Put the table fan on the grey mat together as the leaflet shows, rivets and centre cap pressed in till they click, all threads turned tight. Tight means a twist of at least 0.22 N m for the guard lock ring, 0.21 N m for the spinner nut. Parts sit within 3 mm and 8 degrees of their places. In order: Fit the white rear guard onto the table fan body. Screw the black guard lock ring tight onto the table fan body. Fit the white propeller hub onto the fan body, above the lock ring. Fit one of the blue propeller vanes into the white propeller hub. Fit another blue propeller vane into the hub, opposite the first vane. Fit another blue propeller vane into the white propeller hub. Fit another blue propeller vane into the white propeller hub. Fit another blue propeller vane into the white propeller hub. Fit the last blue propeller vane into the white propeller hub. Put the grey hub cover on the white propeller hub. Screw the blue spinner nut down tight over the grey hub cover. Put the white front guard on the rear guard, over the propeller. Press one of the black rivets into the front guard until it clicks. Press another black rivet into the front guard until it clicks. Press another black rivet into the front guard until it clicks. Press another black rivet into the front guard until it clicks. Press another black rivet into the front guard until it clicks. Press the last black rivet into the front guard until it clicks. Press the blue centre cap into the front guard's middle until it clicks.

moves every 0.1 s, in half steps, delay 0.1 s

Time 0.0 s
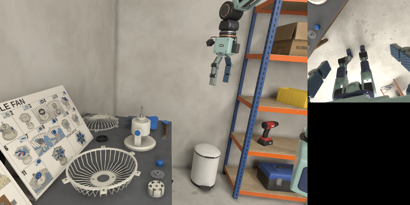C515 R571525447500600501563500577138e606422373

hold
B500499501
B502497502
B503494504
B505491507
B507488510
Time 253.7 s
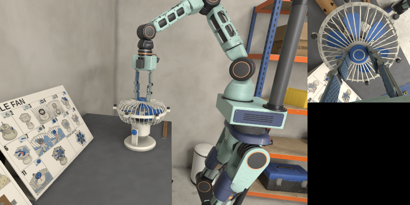C515 R489548464499600500591501459046e559436496

R500498500
R500496500e498502508
hold
hold
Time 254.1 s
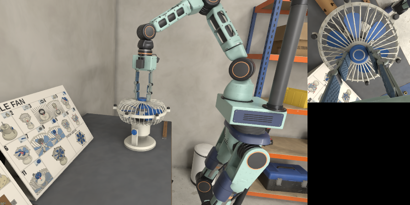C515 R489548464500600500591501459046e559436497

R500496500500500498513
hold
hold
hold
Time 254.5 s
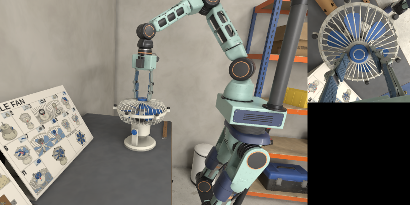C515 R489547464500600500591500459059e559436497

R500500500
R500486500
R504468500
R518444501
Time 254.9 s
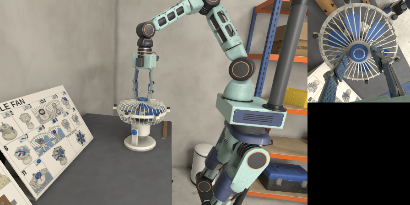C515 R489545464500600500591500459060e560436497

R536428504
R558428507
R573438508500500500500
R562458506e578468467
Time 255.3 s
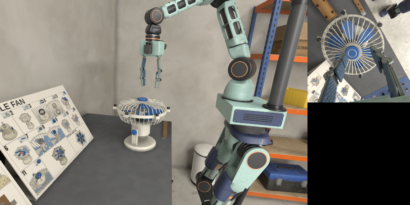C515 R499530465500600500591500459060e573428493

R540480504
R518494503
hold
hold
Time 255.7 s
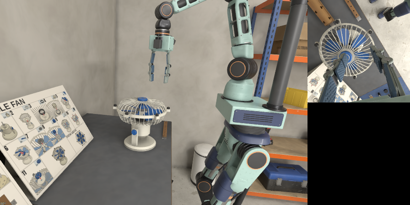C515 R507526466499600500591501459060e586423487

hold
hold
hold
hold
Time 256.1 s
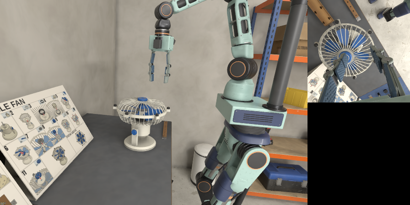C515 R507526466500600500591500459060e585423487

hold
hold
hold
hold
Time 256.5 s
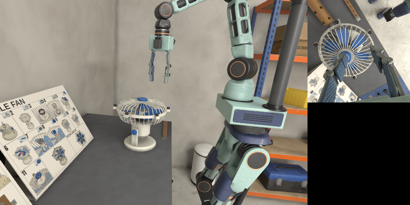C515 R507526466500600500591500459060e585423487

hold
hold
hold
hold
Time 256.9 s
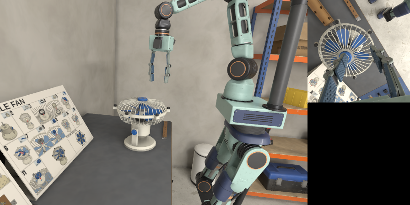C515 R507526466500600500591500459060e585423487

done
